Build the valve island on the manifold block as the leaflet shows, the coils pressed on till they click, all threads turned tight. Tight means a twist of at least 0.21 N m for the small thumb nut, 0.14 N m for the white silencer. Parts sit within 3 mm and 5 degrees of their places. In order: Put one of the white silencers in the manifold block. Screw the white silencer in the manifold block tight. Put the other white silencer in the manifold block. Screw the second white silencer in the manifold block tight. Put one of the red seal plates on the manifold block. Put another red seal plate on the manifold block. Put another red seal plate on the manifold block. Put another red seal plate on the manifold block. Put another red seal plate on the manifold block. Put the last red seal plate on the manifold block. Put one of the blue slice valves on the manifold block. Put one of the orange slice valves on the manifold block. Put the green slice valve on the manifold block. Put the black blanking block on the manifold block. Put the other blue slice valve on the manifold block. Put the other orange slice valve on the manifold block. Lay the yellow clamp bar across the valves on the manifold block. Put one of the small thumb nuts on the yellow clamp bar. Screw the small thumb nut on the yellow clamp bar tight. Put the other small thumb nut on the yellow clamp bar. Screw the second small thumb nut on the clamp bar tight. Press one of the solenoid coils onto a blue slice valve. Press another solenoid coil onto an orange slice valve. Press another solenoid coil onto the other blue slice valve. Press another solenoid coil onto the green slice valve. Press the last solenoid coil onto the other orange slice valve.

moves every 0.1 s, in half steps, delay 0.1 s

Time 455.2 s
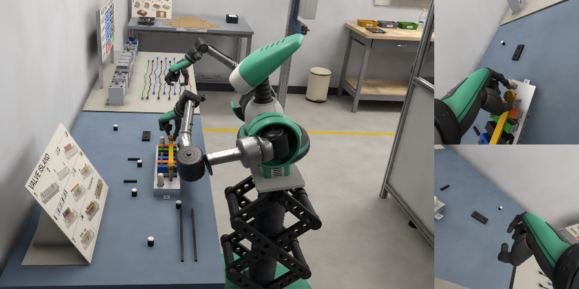C526 R464666745500600500400500491016t517525606i517568608m507544574r490540566l479539559e556661775 L466695672500600500581500442018t510477625i520432626m507456570r490458562l479459557e489676577

Lt504489498i498511498
Lt501483496i501518496
Lt497484497i502517496
Lt497484497i503517496
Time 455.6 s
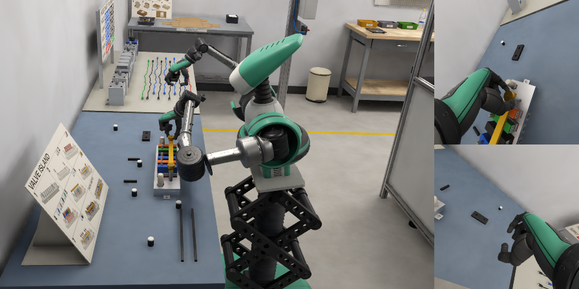C526 R464667745500600500400500491016t517525606i517568608m507544574r490540566l479539559e556661775 L466695672500600500581500442013t517474624i515436626m507456570r490458562l479459557e489676577

Lt497484496i504517495
Lt497483496
Lt497482496i504517494
Lt497481496i503518494
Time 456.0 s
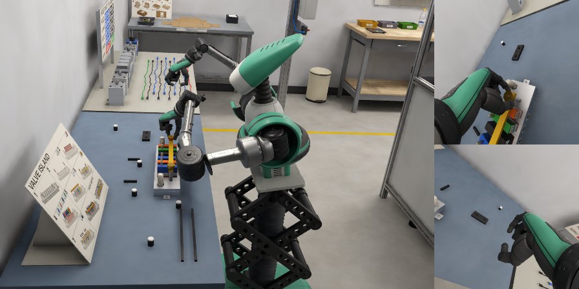C526 R464666745500600500400500491016t517525606i517568608m507544574r490540566l479539559e556661776 L466695672500600500581500442012t513473625i519438626m507456570r490458562l479459557e489676577

Lt497480496i502518494
Lt499479497i500517495
Li498517495
Lt495496499i504501500
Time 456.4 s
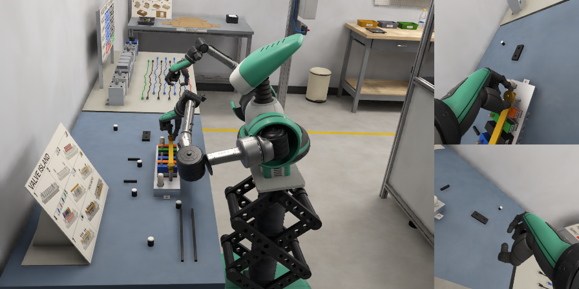C526 R465666745500600500400500491016t517525606i517568608m507544574r490540566l479539559e556661775 L466695672500600500581500442007t505471625i527442626m507456570r490458562l479459557e489676577

Lt495498499i505498500
Lt494500499i505496500
Lt498502500i502495500
Lt506506500i495493500
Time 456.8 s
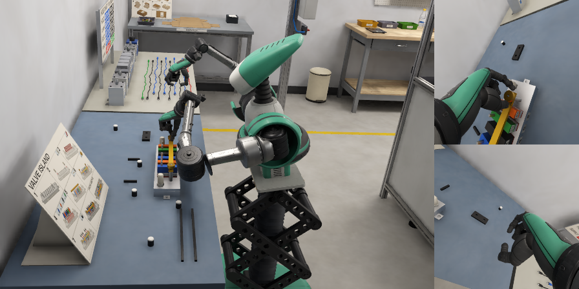C526 R464667745500600500400500491016t517525606i517568608m507544574r490540566l479539559e556661775 L465695672500600500581500442007t498470624i532441626m507456570r490458562l479459557e489676577

Lt513508500i487492500
Lt517507500i484494500
Lt513502500i489499500
Lt507493499i496508499
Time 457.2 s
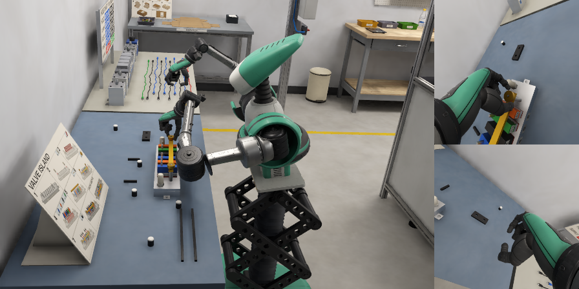C526 R464666745500600500400500491016t517525606i517568608m507544574r490540566l479539559e556661775 L466695672500600500581500442019t513478625i518432626m507456570r490458562l479459557e489676577

Lt502484497i501516497
Lt500482496i502518496
Lt496484496i502517495
Lt496484496i503517495
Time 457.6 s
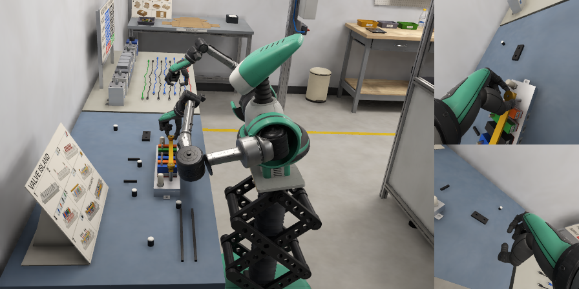C526 R464667745500600500400500491016t517525606i517568608m507544574r490540566l479539559e556661775 L466695672500600500581500442012t517473624i515436626m507456570r490458562l479459557e489676577

Lt496483496i504517494
Lt496482496i504517494
Lt497481496i504518494
Lt498480496i504518494
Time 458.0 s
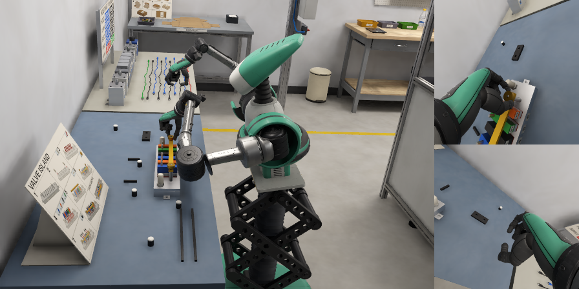C526 R464667745500600500400500491016t517525606i517568608m507544574r490540566l479539559e556661776 L466695672500600500581500442012t511473625i519438626m507456570r490458562l479459557e489676577

Lt500479496
Lt502479497i499518495
hold
Lt496498500i503500500
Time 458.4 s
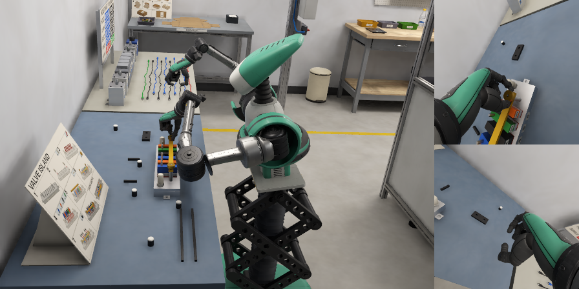C526 R465666745500600500400500491016t517525606i517568608m507544574r490540566l479539559e556661775 L466695672500600500581500442005t503469625i528443626m507456570r490458562l479459557e489676577

Lt495501500i504496500
Lt497502500i504495500
L500502500t503505499i499493500
Lt511508500i491492500
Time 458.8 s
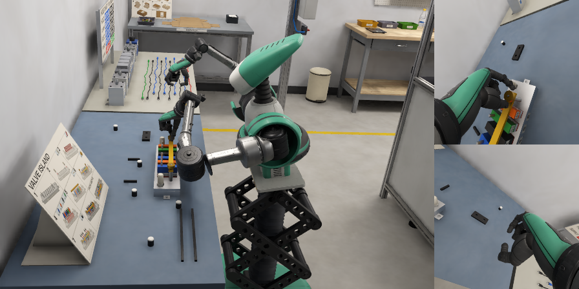C526 R464667745500600500400500491016t517525606i517568608m507544574r490540566l479539559e556661775 L465695672500600500581500442008t498470625i532440626m507456570r490458562l479459557e489676577

Lt516508500i484493500
Lt515504500i486497500
Lt509496499i493504499
Lt503487498i499513498
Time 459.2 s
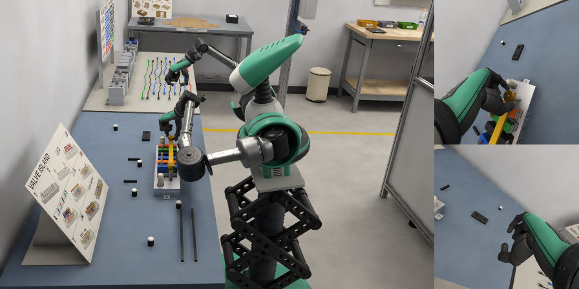C526 R464666745500600500400500491016t517525606i517568608m507544574r490540566l479539559e556661775 L466695672500600500581500442019t515478625i516432626m507456570r490458562l479459557e489676577

L500498500t501482496i502518496
Lt497484496i503517496
Lt497484496
Lt496484496i503516495
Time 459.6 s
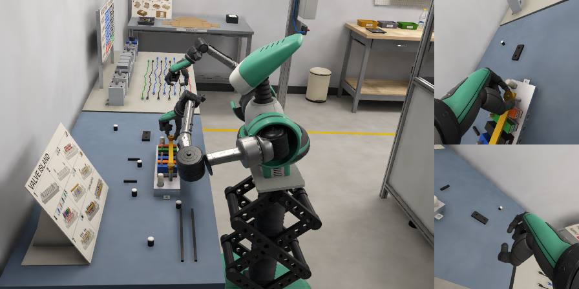C526 R464667745500600500400500491016t517525606i517568608m507544574r490540566l479539559e556661775 L466695672500600500581500442012t516474625i516437626m507456570r490458562l479459557e489676577

Lt497482496i504517494
Lt497481496
Lt498480496i504517494
Lt500479496i502517494
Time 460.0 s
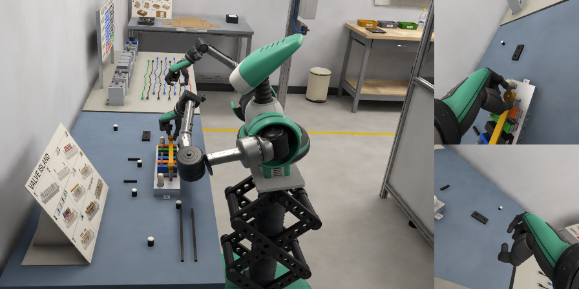C526 R464666745500600500400500491016t517525606i517568608m507544574r490540566l479539559e556661775 L466695672500600500581500442011t509473625i521439626m507456570r490458562l479459557e489676577

Lt501479497i500518495
Lt503479497i497517495
Lt496496499i503501500
Lt495499499i504497500
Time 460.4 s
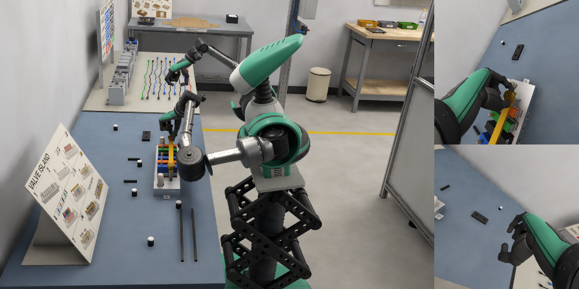C526 R465666745500600500400500491016t517525606i517568608m507544574r490540566l479539559e556661775 L466695672500600500581500442005t503470625i528444626m507456570r490458562l479459557e489676577

Lt495500499i504496500
Lt500502500i501494500
Lt507507500i493492500
Lt515508500i487492500
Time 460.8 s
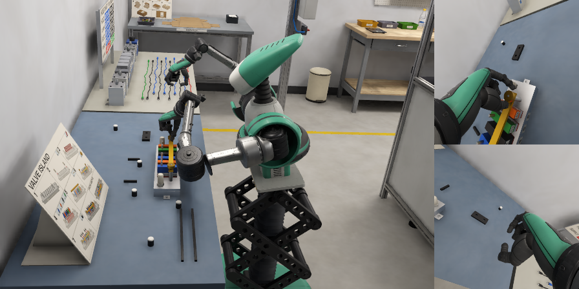C526 R464667745500600500400500491016t517525606i517568608m507544574r490540566l479539559e556661775 L465695672500600500581500442009t499471624i531439626m507456570r490458562l479459557e489676577

Lt517506500i485494500
Lt511500500i490501500
Lt505491499i496510499
Lt501483497i501517497
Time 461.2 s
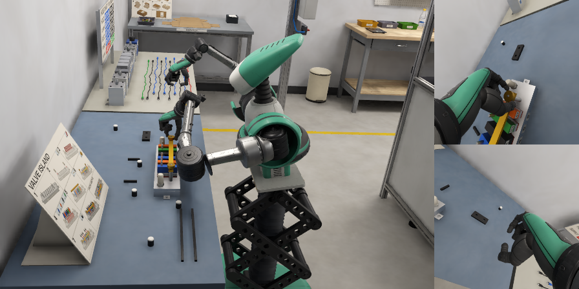C526 R464666745500600500400500491016t517525606i517568608m507544574r490540566l479539559e556661775 L466695672500600500581500442017t516477625i515433626m507456570r490458562l479459557e489676577

Lt501482496i503517496
L500500500t497484496i503517495
Lt496483496
Li504517494
Lt496481495
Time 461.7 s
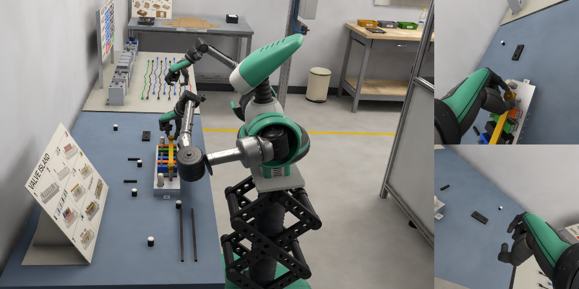C526 R464666745500600500400500491016t517525606i517568608m507544574r490540566l479539559e556661775 L466695672500600500581500442013t515474625i516437626m507456570r490458562l479459557e489676577

Lt496480496i504517494
Lt497479496i503518494
Lt498478496
Lt499478496i500518495
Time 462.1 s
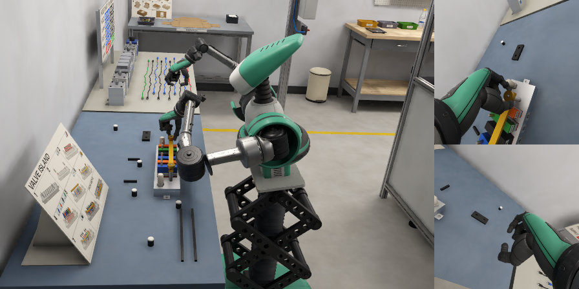C526 R465666745500600500400500491016t517525606i517568608m507544574r490540566l479539559e556661775 L466695672500600500582500442011t511473625i523439626m507456570r490458562l479459557e489676577

Li497517495
Lt499487498i499510497
Lt493495499i503498500
Lt489499498i505492501
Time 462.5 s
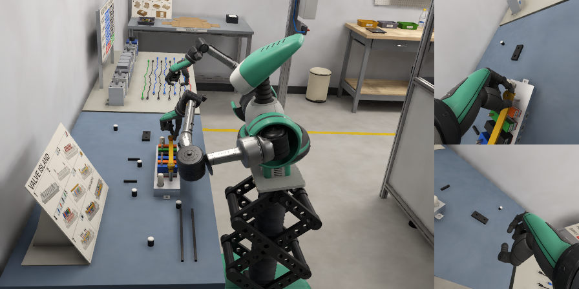C526 R465666745500600500400500491016t517525606i517568608m507544574r490540566l479539559e556661775 L467695672500600500581500442004t508471626i528447625m507456570r490458562l479459557e489676577

Lt492500498i503491501
Lt502505499i496490501
Lt511508500i489491500
Lt515507500i486494500
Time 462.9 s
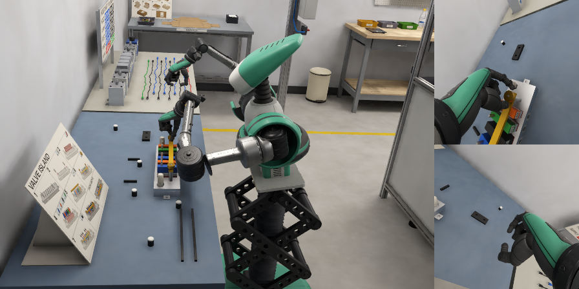C526 R464667745500600500400500491016t517525606i517568608m507544574r490540566l479539559e556661775 L465695672500600500581500442010t500472624i530438626m507456570r490458562l479459557e489676577

Lt498499500i501501500
Lt502499500i499499500m500500502r500501501
Lt505500499i496497499m499501504r500500502l500500502
Lr500500502
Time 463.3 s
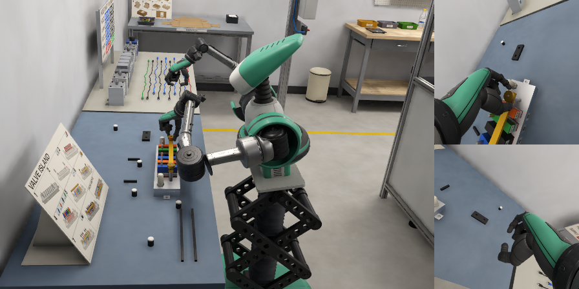C526 R464666745500600500400500491016t517525606i517568608m507544574r490540566l479539559e556661775 L466695672500600500581500442016t507476625i523433626m507456571r490458562l479459557e489676577

Lt506501500m500500502r500500502
L501500499500506500500t502500500i498499500l500501501
L500502494499516499500r500501501
L498504493499518499500i499500500
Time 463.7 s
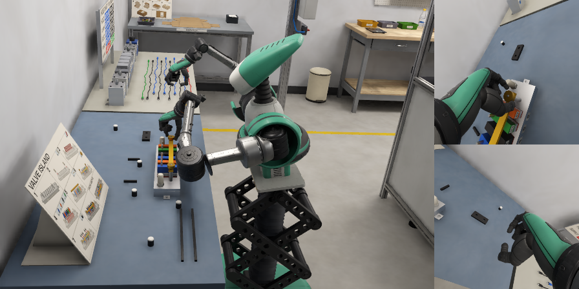C526 R464666745500600500400500491016t517525606i517568608m507544574r490540566l479539559e556661775 L466695672500600500580500441019t515477624i516429625m506456574r490459565l479460559e489676576

L498502496500510500500r500501501
hold
hold
hold
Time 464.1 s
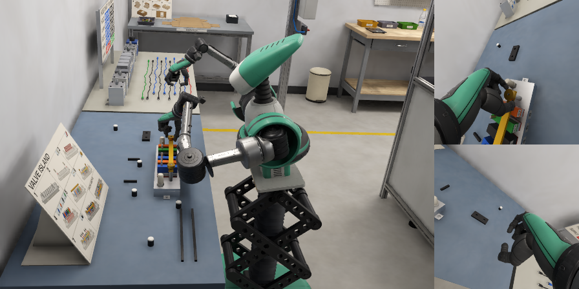C526 R464666745500600500400500491016t517525606i517568608m507544574r490540566l479539559e556661775 L465696671500600500575500434019t515477624i515429625m506456574r490460566l479460559e490676575

hold
L501500499500498500500t500498500i500502500
L503500500500496500500t500496500i500504500
L503500500500496500500i500504500
Lt499496500i499505500
L500500500t499496500i499500500
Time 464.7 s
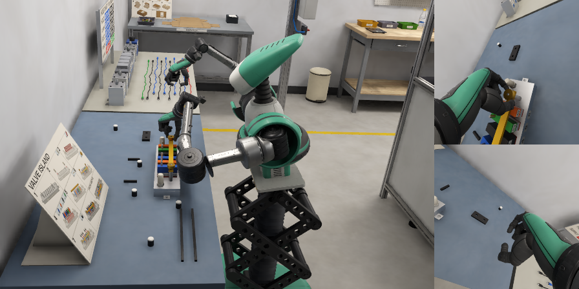C526 R464666745500600500400500491016t517525606i517568608m507544574r490540566l479539559e556661775 L466696671500600500577500436015t516474624i515432625m506456574r490460566l479460559e490676575

Lt500495499i501506499
Lt502481494i504520493m500500497r500500498l500500498
Lt504469487i506532486r500500497
Lt504465484i506535483m500500497r500500497l501500497
Li506535484m500500497r500500497
Lm500500497r500500497l501499498
Lt502466485m500500497r500500497l500499498
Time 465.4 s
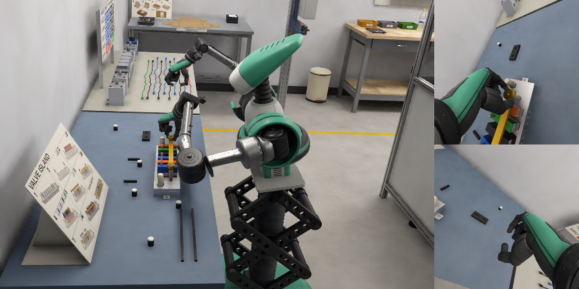C526 R464666745500600500400500491016t517525606i517568608m507544574r490540566l479539559e556661775 L466696671500600500577500436010t517470624i515435625m507456570r490460563l479460556e490677575

L500498500500502500500i506535483m500500497r500500497l500500498
L501498501500514500500m500500497l500500498
L501500501500526500500m500500497r500499497l500499498
L501500501501534499500
